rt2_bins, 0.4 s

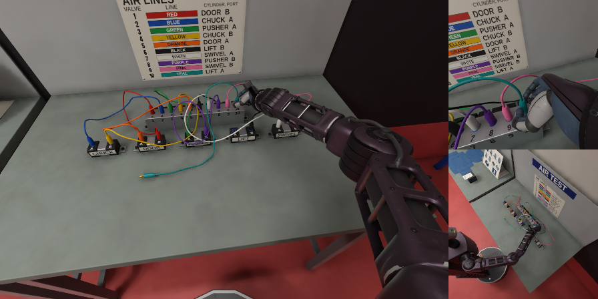R 726 -41 84, 30 72 -63, 93 -38 1, 13, tips 14 21 90, 14 58 91, 6 36 62, -9 34 55, -18 33 49. Base. Head 0 50. Camera 129 -2 531, 64 0 -77, 0 -100 0

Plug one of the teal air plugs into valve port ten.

0 129 127 130 124 137 128 211 128 128 128 128 128 128 128 128 128 128 127 128 128 128 128 128 128 128 128 128
